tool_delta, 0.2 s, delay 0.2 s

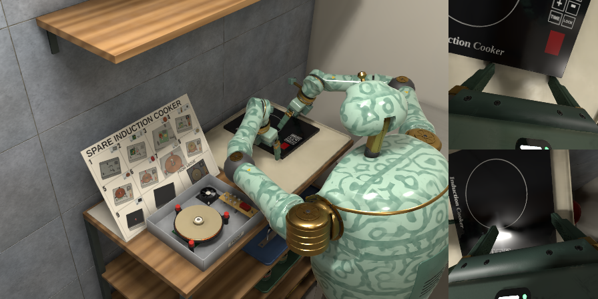R 265 1042 1540, -37 91 17, 60 10 80, 109. L 160 1061 1372, 17 96 21, 75 1 -66, 110. Base. Camera 1079, 1 61 79, 100 -1 0

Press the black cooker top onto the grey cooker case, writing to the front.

R503502496505499505499 L500496501501499500500 B500500500
